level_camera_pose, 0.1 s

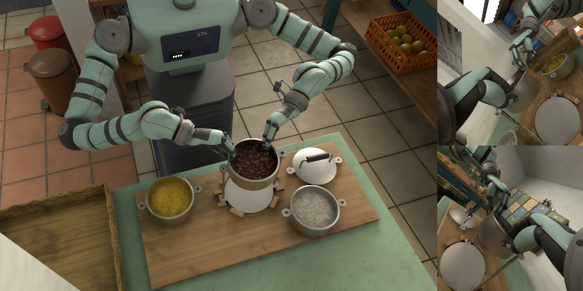R 24 741 492, 52 84 -16, 82 -54 -20, 0, tips 13 34 103, 16 45 105, 4 45 105. L 124 742 528, -31 84 -45, 51 55 66, 0, tips 11 -34 103, 14 -45 105, 3 -45 106. Base. Camera 1752, 0 82 58, 100 0 0
R506685373552584484582446480000t500500500i500500500m500500500 L531685382469584455551555566000t500500500i500500500m500500500 B500500500

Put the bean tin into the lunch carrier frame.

R506687373552584483581445480000t500516493i500484493m500491495 L531687382469584454551555566000t504484493i502513494m501511493
